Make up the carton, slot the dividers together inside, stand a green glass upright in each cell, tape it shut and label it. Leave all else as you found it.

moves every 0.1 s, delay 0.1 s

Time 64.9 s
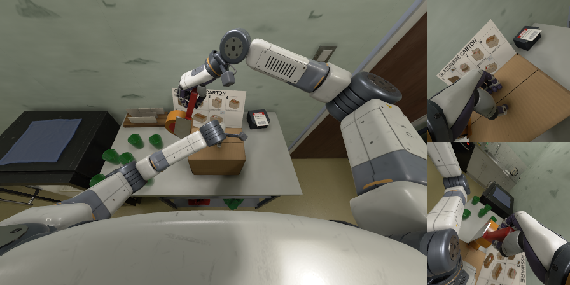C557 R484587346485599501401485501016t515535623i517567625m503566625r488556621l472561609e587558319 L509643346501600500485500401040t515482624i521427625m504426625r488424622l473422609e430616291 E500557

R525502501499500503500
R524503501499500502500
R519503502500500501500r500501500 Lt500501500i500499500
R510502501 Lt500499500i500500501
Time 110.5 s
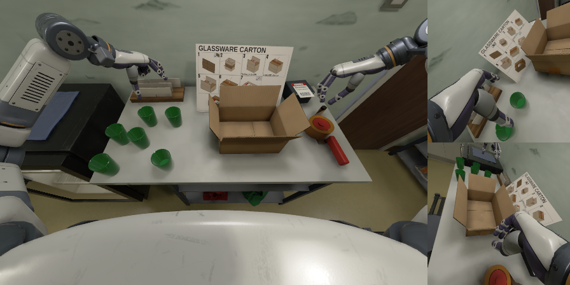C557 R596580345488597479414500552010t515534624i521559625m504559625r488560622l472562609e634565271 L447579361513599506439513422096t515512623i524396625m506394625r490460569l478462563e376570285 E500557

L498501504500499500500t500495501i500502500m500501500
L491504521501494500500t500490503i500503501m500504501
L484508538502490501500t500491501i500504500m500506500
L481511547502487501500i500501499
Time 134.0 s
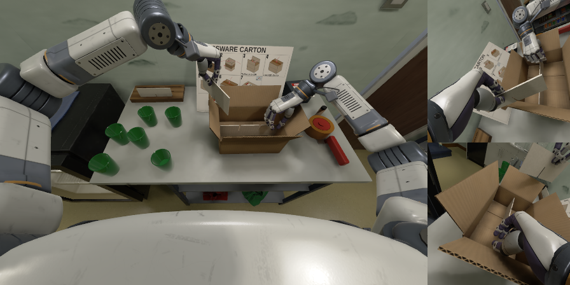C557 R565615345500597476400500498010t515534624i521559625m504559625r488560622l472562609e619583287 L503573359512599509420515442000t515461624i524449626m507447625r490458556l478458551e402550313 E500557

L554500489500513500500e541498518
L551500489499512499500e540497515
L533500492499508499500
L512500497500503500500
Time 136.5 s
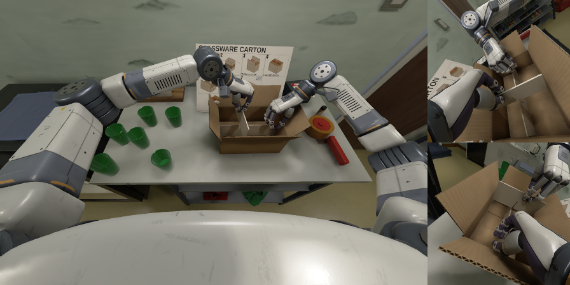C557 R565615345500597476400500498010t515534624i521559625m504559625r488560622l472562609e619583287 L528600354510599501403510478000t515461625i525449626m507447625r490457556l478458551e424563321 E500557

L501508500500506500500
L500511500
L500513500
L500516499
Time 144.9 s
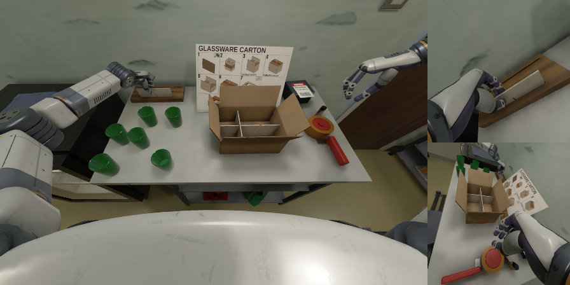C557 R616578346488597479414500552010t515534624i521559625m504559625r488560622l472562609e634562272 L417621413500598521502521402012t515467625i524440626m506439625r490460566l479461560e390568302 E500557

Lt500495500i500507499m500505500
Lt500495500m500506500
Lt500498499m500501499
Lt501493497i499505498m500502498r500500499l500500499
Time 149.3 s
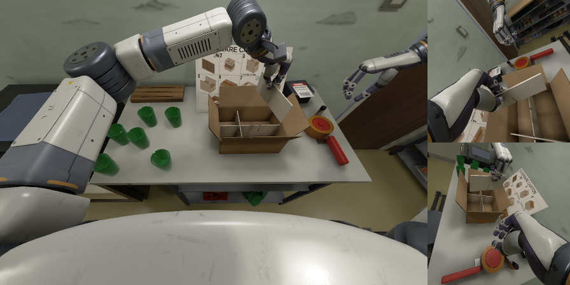C557 R616578346487597479414500552010t515534624i521559625m504559625r488560622l472562609e634562272 L549574354513599505409514460000t514461624i523449626m506447624r490458556l478458551e442546325 E500557

L499500500
hold
hold
L501500500
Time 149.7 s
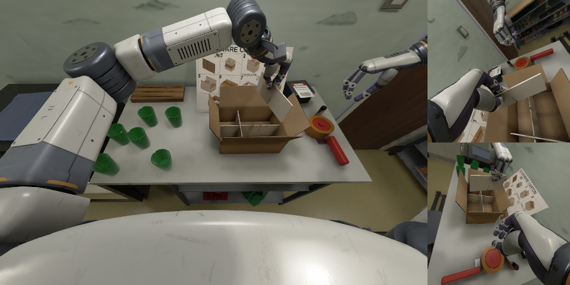C557 R616578346488597479414500552010t515534624i521559625m504559625r488560622l472562609e634562272 L549573354513599505410514460000t514461624i523449626m506447624r490458556l478458551e442546324 E500557

hold
hold
hold
L500518499499499499500
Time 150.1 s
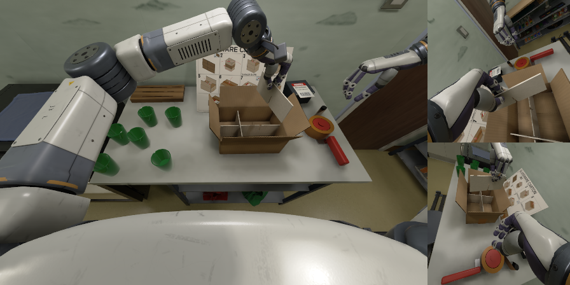C557 R616577346488597479414500552010t515534624i521559625m504559625r488560622l472562609e634562272 L550574354513599505410514460000t514461624i523449626m506447624r490458556l478458551e442546324 E500557

L500535499499498498500
L500544500498497498500
L500542501
L500539500499499499500
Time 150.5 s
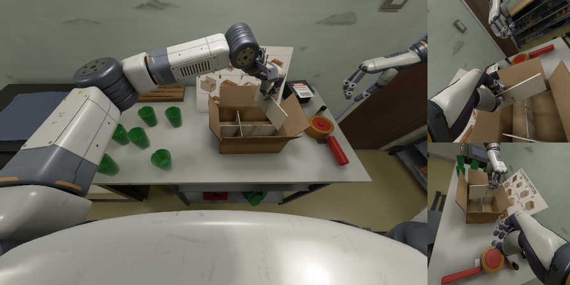C557 R616577346488597479414500552010t515534624i521559625m504559625r488560622l472562609e634562272 L550587354515599503411515457000t514461624i523449626m506447624r490458556l478458551e441553324 E500557

L500535500499501500500
L501525500500506500500
L502515501500511500500
L502508501500515500500
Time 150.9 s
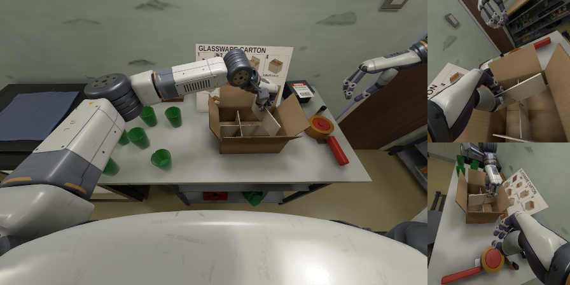C557 R616577346488597479414500552010t515534624i521559625m504559625r488560622l472562609e634562272 L550598354516599502410515459000t514461624i523449626m506447624r490458556l478458551e440561324 E500557

L502504501500516500500
L502500501500511499500
hold
L500500500500501500500t503487496i499508497r500499500
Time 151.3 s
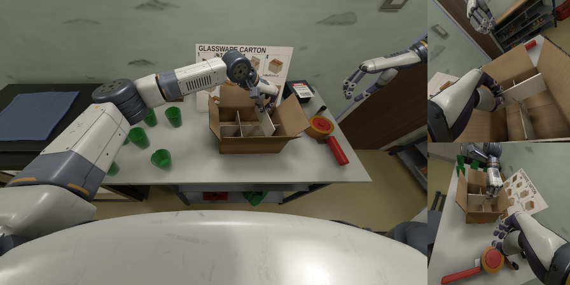C557 R616578346488597479414500552010t515534624i521559625m504559625r488560622l472562609e634562272 L551600354517599499404516478000t514461624i523449626m506447624r490458556l478458551e442564323 E500557

hold
hold
L501500500500504500500
L502500500500508500500
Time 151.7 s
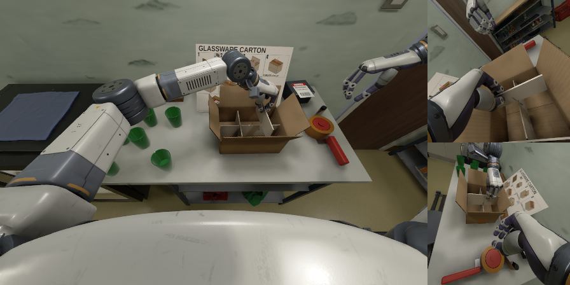C557 R616577346488597479414500552010t515534624i521559625m504559625r488560622l472562609e634562272 L551601354516599499404516479000t515461624i524449625m506447624r490457556l478458551e443564323 E500557

L502503500499509500500
L501507500499506500500
L500511500e500504499
L500514500
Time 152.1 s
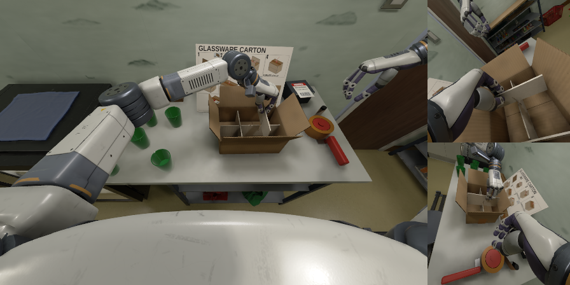C557 R616578346488597479414500552010t515534624i521559625m504559625r488560622l472562609e634562272 L551602354516599497402516489000t515461624i524449625m506447624r490457556l478458551e445566323 E500557

L500516500
L500517500
L500516500
L500514500
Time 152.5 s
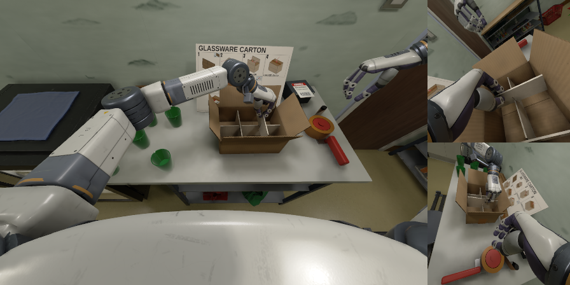C557 R616577346488597479414500552010t515534624i521559625m504559625r488560622l472562609e634562272 L551609354516599496402516489000t515461624i524449625m506447624r490457556l478458551e445569322 E500557

L500513500
L500511500
hold
hold
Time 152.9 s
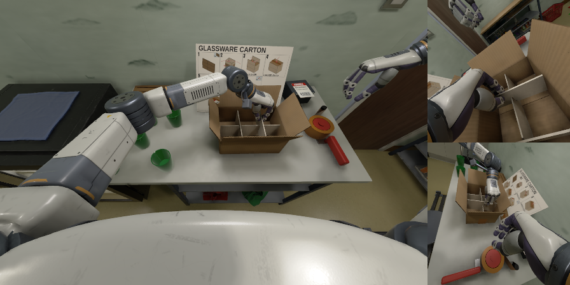C557 R616577346488597479414500552010t515534624i521559625m504559625r488560622l472562609e634562272 L551613354516599497402516489000t515461624i524449625m506447624r490457556l478458551e445572322 E500557

L500500500
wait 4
L499500500
hold
L499500501
hold
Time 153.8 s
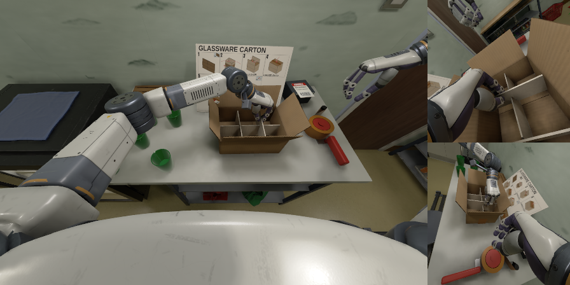C557 R616577346488597479414500552010t515534624i521559625m504559625r488560622l472562609e634562272 L551614354516599497402516489000t515461624i524449625m506447624r490457556l478458551e445572321 E500557

L500500500
hold
L500504500501500501500t503486495i497508496m500505498
L500510500501499502500
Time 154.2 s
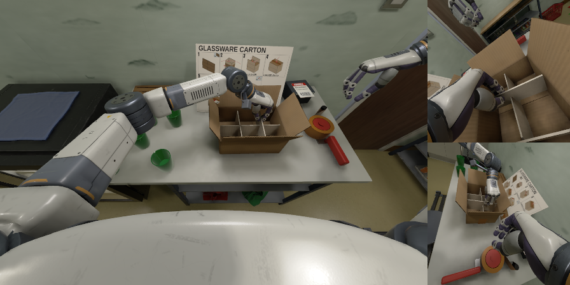C557 R616577346488597479414500552010t515534624i521559625m504559625r488560622l472562609e634562272 L551614354516599497402516489000t515461624i524449625m506447624r490457556l478458551e445572321 E500557

L501515500501497503500
L501517500501497504500
L500513500500497503500t502493498i499504499m500502499
L500507500t500501500i500501500m500501500
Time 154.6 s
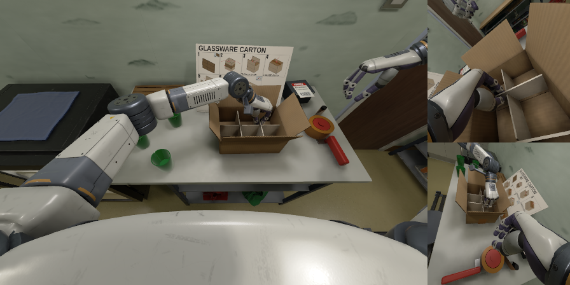C557 R616577346488597479414500552010t515534624i521559625m504559625r488560622l472562609e634562272 L551619354512599498402512486000t515461624i524449625m506446625r490457556l478458551e446573321 E500557

Lt500502500i500498500m500498500
Lt500504500i500495500m500496500
L500500500t500509500i501487501m500489500r500501502l500501501
Li500488500r500500504l501503503
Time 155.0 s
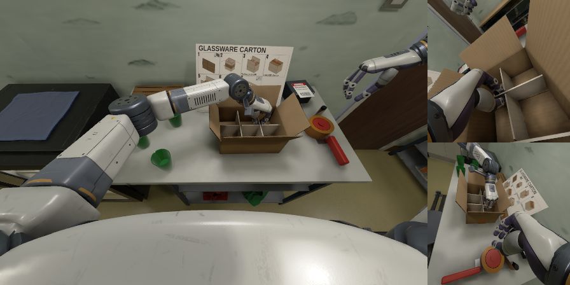C557 R616577346488597479414500552010t515534624i521559625m504559625r488560622l472562609e634562272 L551621354511599498402511484005t514465624i524446625m506444625r490457556l478458551e447574321 E500557

Lt500505500r500502506l500502505
Lr500501503
Lt501500500r500503504l500500502
Lr500502503l501500502
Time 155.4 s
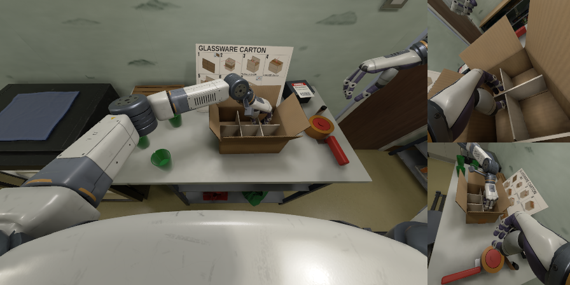C557 R616577346488597479414500552010t515534624i521559625m504559625r488560622l472562609e634562272 L551621354511599498402511485021t514471624i524435625m506435625r490459561l478461556e447574321 E500557

Lr500501503
Lr500500502l500500502
Ll500500502
Lr500500501
Ll500500502
L500497500
L500482500e497487503
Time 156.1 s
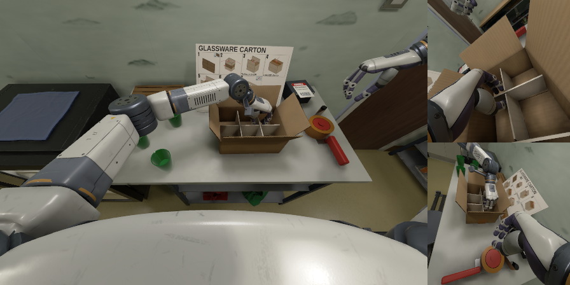C557 R616577346488597479414500552010t515534624i521559625m504559625r488560622l472562609e634562272 L551621354511599498402511485021t515471624i524435625m506435625r490460565l479461559e447574321 E500557

L498465500e496477506
L495452500
L493446499
L491444499
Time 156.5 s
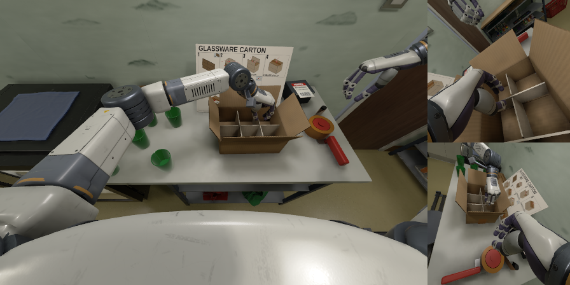C557 R616578346487597479414500552010t515534624i521559625m504559625r488560622l472562609e634562272 L550609354511599498402511485021t515471624i524435625m506435625r490460566l478461560e445566323 E500557

L490445499t500503500i500497500m500497501
L483454496500500501500e485473502
L474466491500499502500t500506500i500494500m500494500
L462481484500497502500t500507500i500493500m500493500
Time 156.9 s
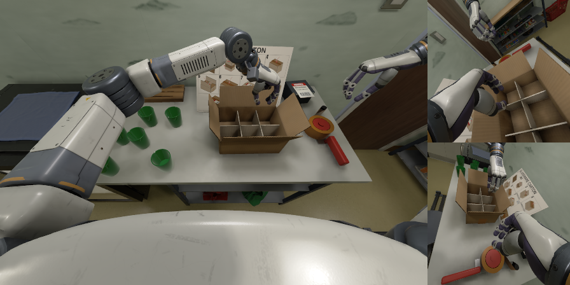C557 R616578346487597479414500552010t515534624i521559625m504559625r488560622l472562609e634562272 L546588354511599499402511484025t515473624i524433625m506433625r490460566l478461560e441556324 E500557

L454494479500496502500t500505500i500495500m500495500
L449500477500496502500t500508500i500492500m500492500
L448502476499496503500t500505500i500496500m500496500e447498485
L449502476499496503500t500510500i500490500m500490500e449497482
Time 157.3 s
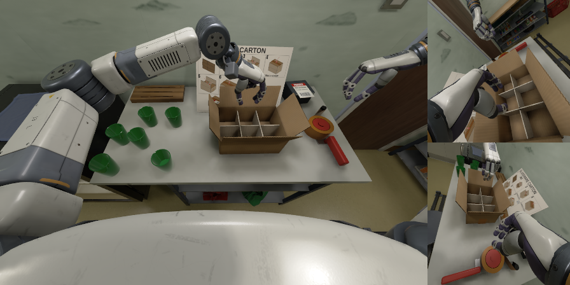C557 R616578346487597479414500552010t515534624i521559625m504559625r488560622l472562609e634562272 L528583346508600500402508480039t515480624i524426625m506426625r490460566l478461560e423553322 E500557

L450502476499496503500t500504500i500496500m500496500e453497480
L449502476500496503500t500511500i500489500m500489500e453499476
L448501476500496503500t500504500i500496500m500496500e453498472
L448500476499496503500t500513500i500488500m500488500e455498469
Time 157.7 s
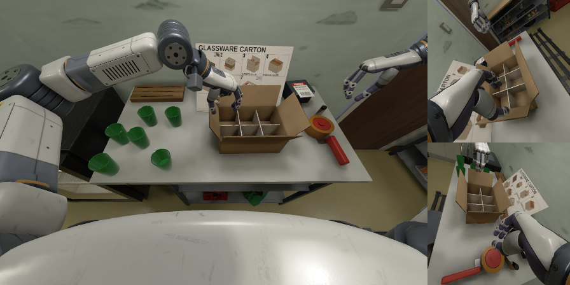C557 R616577346487597479414500552010t515534624i521559625m504559625r488560622l472562609e634562273 L507583336505600500404505474056t515489625i524417625m506417625r490460566l478461560e402551313 E500557

L448502476499497503500t500505500i500496500m500496500e456499465
L451507477t500513500i500488500m500488500e459503462
Re501498499 L453513479500501502500e462505458
L455521480499504502500e466508458
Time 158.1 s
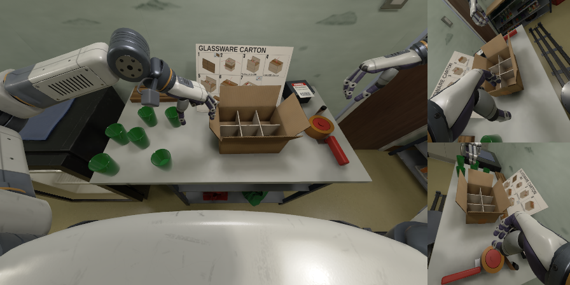C557 R616577346487597479414500552010t515534624i521559625m504559625r488560622l472562609e634562273 L486584327502600501405502470077t515500625i524407626m506407626r490460566l478461560e384551299 E500557

L456526481499506501500
L457531482499508501500
L458532482500508500500
L458533483500509500500
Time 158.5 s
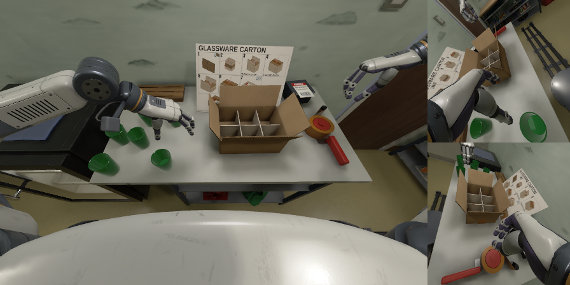C557 R616577346487597479414500552010t515534624i521559625m504559625r488560622l472562609e634562272 L470593320500600500403500475091t515507625i524400626m506401626r490460566l478461560e370555280 E500557

L460531483500508500500
L474520489500506501500
L490508496
hold
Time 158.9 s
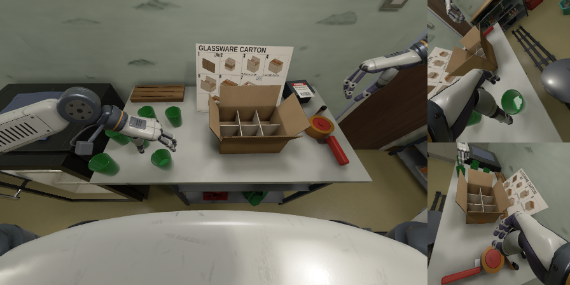C557 R616577346487597479414500552010t515534624i521559625m504559625r488560622l472562609e635562272 L453605313500600500401500486091t515507625i524400626m506400626r490460566l478461560e363556263 E500557

hold
hold
L499514500
L498528500t500497500i500504500m500504500
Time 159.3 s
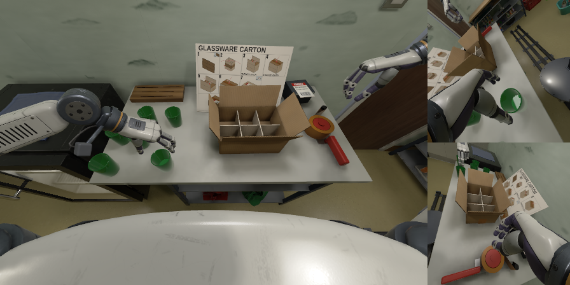C557 R616577346488597479414500552010t515534624i521559625m504559625r488560622l472562609e634562272 L452606312500600500401500488091t515507625i524400626m506400626r490460566l478461560e363556263 E500557

L498533499
L499528500t500497500m500503500
L500517500m500501500
Lt500491501i499504501m500505500r500499499l501500498
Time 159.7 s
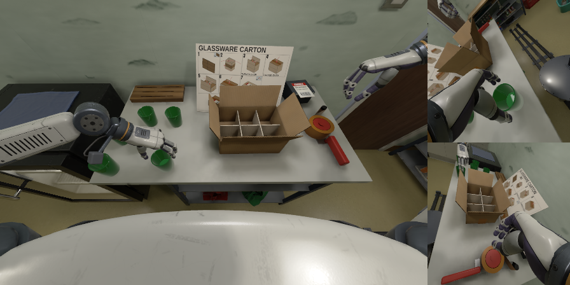C557 R616577346488597479414500552010t515534624i521559625m504559625r488560622l472562609e634562272 L452617312500600500401500488084t515503625i524404626m506404626r490460566l478461560e363559263 E500557

Lt500498500i500501500m500501500r500499500l501500500
Lt500493501i500504500m500504500r500499498l500500498
Lt500495499i500507499m500509500r500500501l500500501
Lt500493499i500510500m500510500
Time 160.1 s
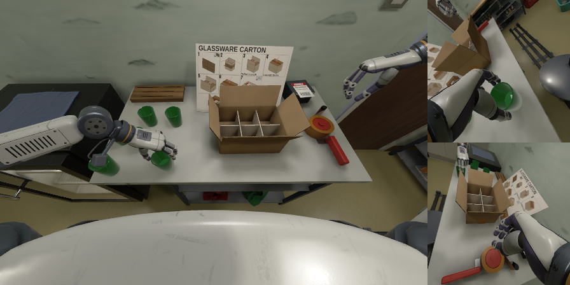C557 R616577346488597479414500552010t515534624i521559625m504559625r488560622l472562609e634562272 L452619312500600500401500488077t515499625i524407626m506407626r490459565l479461559e363559263 E500557

Lt500494499i500503500m500505500
Lt500501500
Lt501491500i499504500m500504499r500500498l500500498
Lt501483500i499509500m500509499r500500497
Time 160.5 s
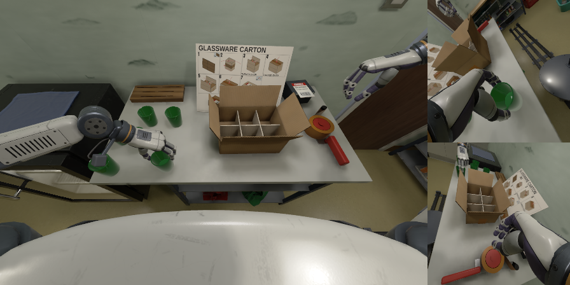C557 R616577346488597479414500552010t515534624i521559625m504559625r488560622l472562609e634562272 L452619312500600500401500488067t515495625i524412626m506414626r490460566l479461560e363559263 E500557

Lt501479499i499510499m500510498l501500497
L500496500t501478498i500512499m500512498r500500497l501499497
L500477500r500500497
L500456500l500500498
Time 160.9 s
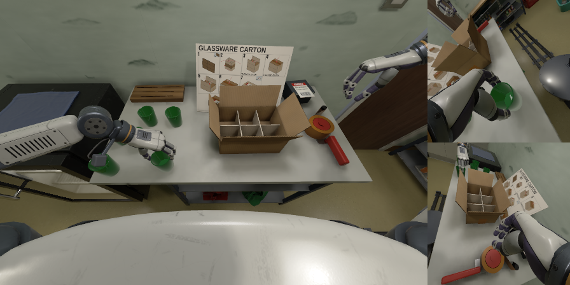C557 R616577346488597479414500552010t515534624i521559625m504559625r488560622l472562609e635562272 L452619312500600500401500488064t515493625i523414625m506415625r491460563l479461557e363559263 E500557

L501445501500499500500r499500497l500500498e499483501
L504444501500498500500
L511448505500495500500r500499497l500499498
L519453508499491500500
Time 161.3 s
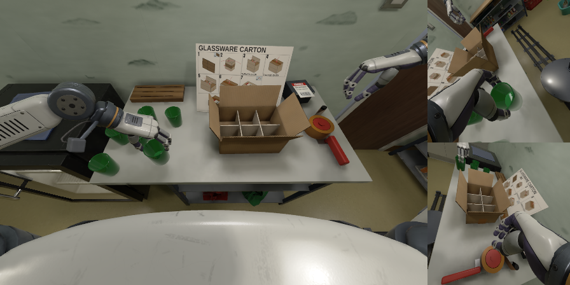C557 R616577346488597479414500552010t515534624i521559625m504559625r488560622l472562609e634562272 L452599313500600500401500486063t515493625i524414625m507415625r490460559l479460554e363554263 E500557

L528458513499486500500
L536462516500483500500r499499498l500499498
L540464517500481500500
L541464516500481499500
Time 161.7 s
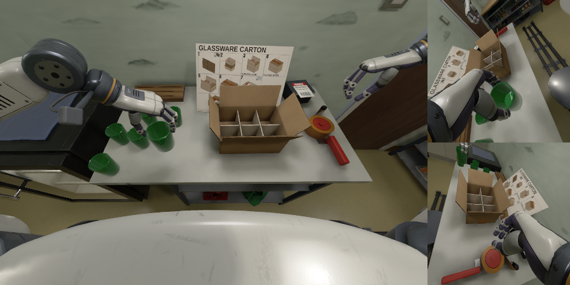C557 R616577346488597479414500552010t515534624i521559625m504559625r488560622l472562609e635562272 L461583316500600500404499473063t515494625i524414625m507415625r490459557l479459553e368550276 E500557

L542468516500482499500r500498499
L544473515500484500500e537474545
L548481513500487500500
L551488511500491500500
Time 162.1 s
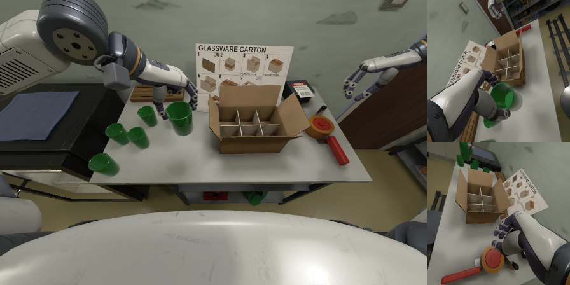C557 R616577346488597479414500552010t515534624i521559625m504559625r488560622l472562609e635562272 L480569324500600500415499447063t515494625i524414625m507415625r490457556l478459551e381542296 E500557

L553495510500494500500
L555498510501495500500
L556501509501495499500
L557500509501496499500e554489525
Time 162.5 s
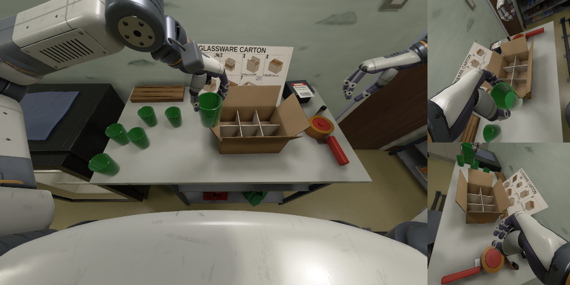C557 R616577346488597479414500552010t515534624i521559625m504559625r488560622l472562609e634562272 L498566327499600499421499439063t515494625i524414625m507415625r490457556l478459551e401536311 E500557

L556500509500496499500e555489520
L556500509500496500500e555489516
L555501509500496500500e555492512
L556500509501496499500e556492508
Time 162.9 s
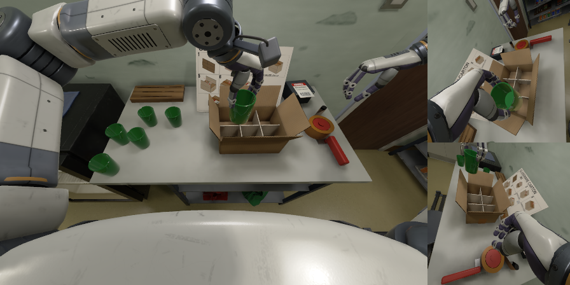C557 R616577346488597479414500552010t515534624i521559625m504559625r488560622l472562609e634562272 L524566332499600499425499434063t515494625i524414625m507415625r490457556l478459551e423531320 E500557

L555500509501496499500
L555500509500496499500
L551504509500496500500e551493497
L545510508500496500500e544488493
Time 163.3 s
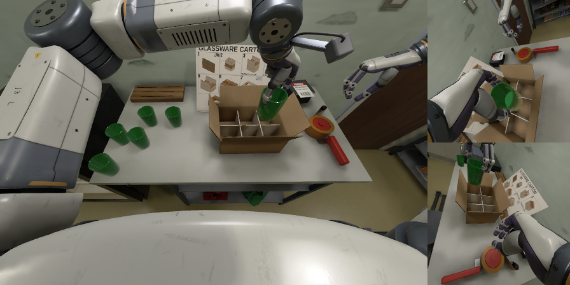C557 R616577346488597479414500552010t515534624i521559625m504559625r488560622l472562609e634562272 L547566335500600500429499430063t515494625i524414625m507415625r490457556l478459551e446529322 E500557

L532523506e530499496
L519536504501499499500e518515501
L507547503e506530506
L501550501e501532506
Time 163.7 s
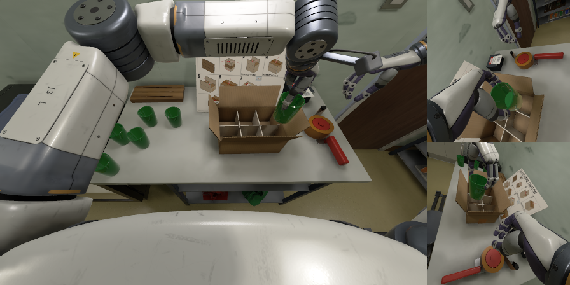C557 R616578346487597479414500552010t515534624i521559625m504559625r488560622l472562609e634562272 L561575338499600500432499427063t515493625i524414625m507415625r490457556l478459551e460529321 E500557

L499534500
hold
hold
hold
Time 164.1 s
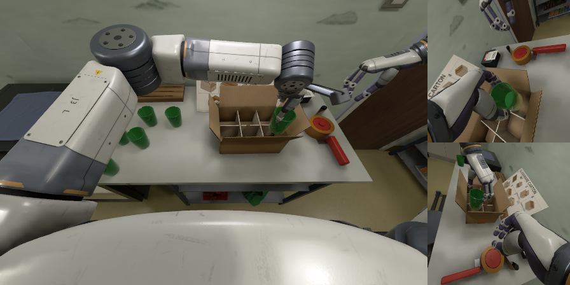C557 R616577346488597479414500552010t515534624i521559625m504559625r488560622l472562609e635562272 L562589338500600500432500427063t515493625i524414625m507415625r490457556l478459551e461538322 E500557

hold
hold
L500518500500499500500
L500536500e499532503
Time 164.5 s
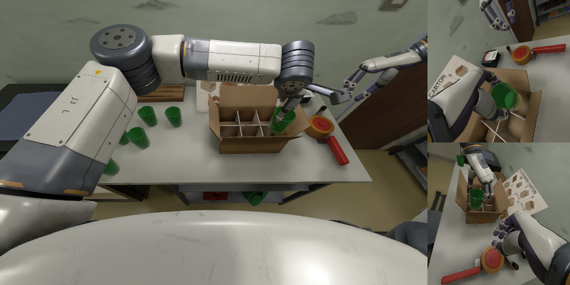C557 R616577346488597479414500552010t515534624i521559625m504559625r488560622l472562609e634562272 L562589338500600500432500427063t515494625i524414625m507415625r490457556l478459551e461538322 E500557

L500547499e501542503
L500546501e500548500
L500542500e500543498
L500535499e499541496
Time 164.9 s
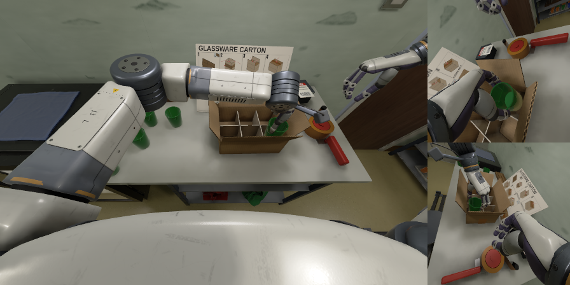C557 R616578346488597479414500552010t515534624i521559625m504559625r488560622l472562609e634562272 L561606338500600500432500426063t515493625i524414625m507415625r490457556l478459551e461553323 E500557

L500525499e499530496
L500517500e499517497
L500509501e500505499
hold
